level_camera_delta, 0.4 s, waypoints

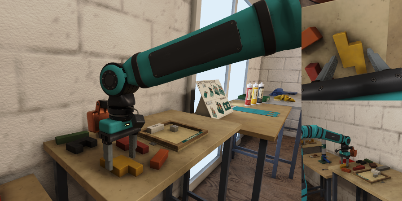R -77 250 452, 0 100 0, -63 0 -78, 75. Camera 1132, 0 17 98, 100 -3 0

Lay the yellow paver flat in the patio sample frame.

R500503500
